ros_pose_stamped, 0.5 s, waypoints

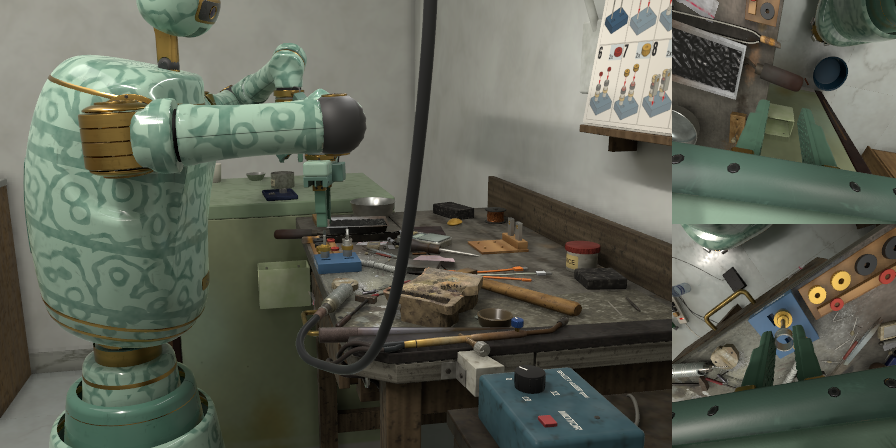R 381 95 99, 2 -1 -100, 19 98 0, 20. L 300 332 197, -1 0 -100, -99 -14 1, 32. Base. Camera 431 -1193 376, -2 98 -22, 100 1 -2
right_pose: {position: {x: 0.3811, y: 0.0950, z: 0.0993}, orientation: {x: 0.097, y: 0.995, z: -0.002, w: 0.009}}
right_gripper: {position: 0.0197}
left_pose: {position: {x: 0.3003, y: 0.3317, z: 0.1972}, orientation: {x: 0.755, y: -0.656, z: -0.004, w: 0.001}}
left_gripper: {position: 0.0316}
base: {forward: 0.0000, left: 0.0000, turn_left: 0.000}

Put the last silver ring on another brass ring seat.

right_pose: {position: {x: 0.3794, y: 0.0943, z: 0.0737}, orientation: {x: 0.097, y: 0.995, z: 0.003, w: 0.001}}
right_gripper: {position: 0.0118}
left_pose: {position: {x: 0.3003, y: 0.3316, z: 0.1972}, orientation: {x: 0.755, y: -0.656, z: -0.004, w: 0.001}}
